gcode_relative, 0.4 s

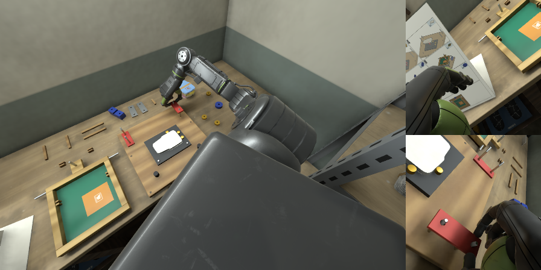R 460 -414 856, 9 -5 -100, 34 94 -2, 15, tips 18 25 107, 17 66 108, 7 45 63, -10 42 56, -22 42 51. L 331 357 969, -1 -1 -100, -91 42 0, 96, tips 15 12 123, 21 -106 124, 4 -106 125, -13 -107 122, -28 -104 102. Base. Head -57 57. Camera 59 -59 1382, 29 -45 -84, -84 -54 0

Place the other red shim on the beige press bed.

T1 G91 G1 X-0.4 Y-0.3 Z-9.6 A0.0 B0.0 C0.0 S0.6
